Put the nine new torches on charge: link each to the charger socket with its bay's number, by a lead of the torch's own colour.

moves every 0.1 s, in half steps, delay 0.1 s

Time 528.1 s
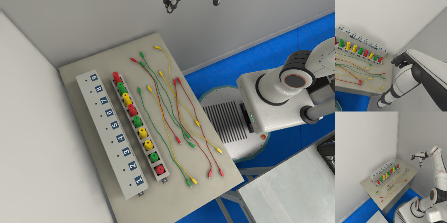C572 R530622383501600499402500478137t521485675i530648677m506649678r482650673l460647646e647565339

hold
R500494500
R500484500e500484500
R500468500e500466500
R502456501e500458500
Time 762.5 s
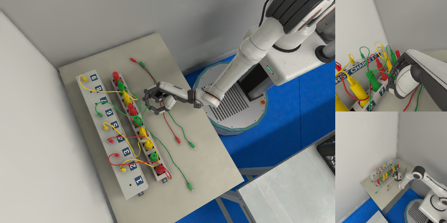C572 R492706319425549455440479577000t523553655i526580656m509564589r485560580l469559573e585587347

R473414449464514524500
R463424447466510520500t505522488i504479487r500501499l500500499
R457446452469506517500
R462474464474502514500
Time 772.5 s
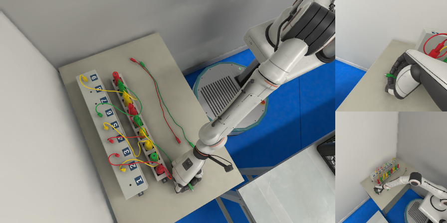C572 R540725236521589460412499452000t525550654i526581657m509562605r486557593l470556584e595591334

Rt500507496i501492495m500500498r500500498l501500499
Rt502515492i503484490m500499495r500500496l501500496
Rt502519491i503482490r500500496
Rt502514494i503487493m500500495r500500496l501501496
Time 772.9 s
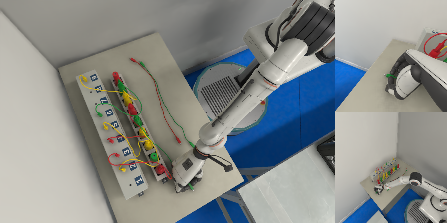C572 R540725236521589460412499452000t524551653i526579656m509562603r486557592l470556583e595591334

R501498503t501509496i500491495m500500495r500500496l501501496
R501500503t501508496i496492495r500501496
Rm500500496r500501496l500501497
Rm500500496r500501496l500501497
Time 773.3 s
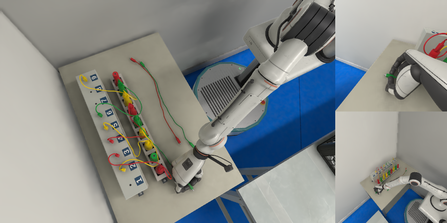C572 R540725236521589460412499452000t524552653i527579656m509561596r486557586l470557577e595591334

R501500503t502508497m500500496r499501496l500501497
Rt502509496m500501496r499501497l500501497
R502492501499498502500t502511495i502488493r499501497
R502480501498498506500t502514494i502486492m500502498r500502498l500501498
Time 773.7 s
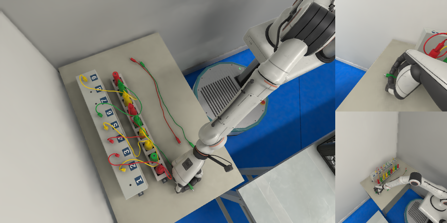C572 R540725236521589460413499452000t525552653i527579656m509562591r486558581l469559574e595591334

R505460504499498510500t502513494m500502498
R511444510500496513500t502509497i501491495m500502498r500502498
R519428525502492518500t502509496r499502499
R522416541505490523500t502512495i502488493
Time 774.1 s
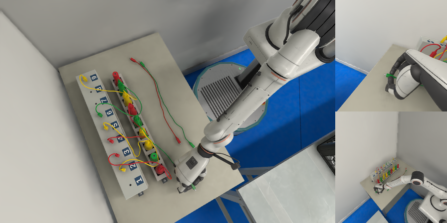C572 R541718236516590460414493450000t525551653i526579656m509564588r486560579l469559572e598585336

R515410554509488524500t502514493i503486492m500499501
R508412564512488525500t502516492i503484490
R492414571514488526500t503518491i504482489
R479420573515488524500t503521489i504480487
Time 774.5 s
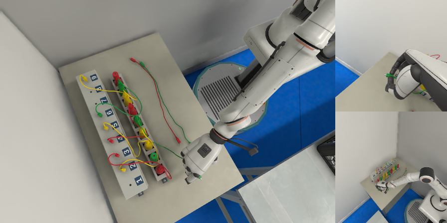C572 R543700248501594466421480443000t525551653i526579656m509564589r485561579l469559572e606567346

R461426569515490524500
R451430568517492525500t503522489i504478487
R441434568517492525500
R435438565517492523500
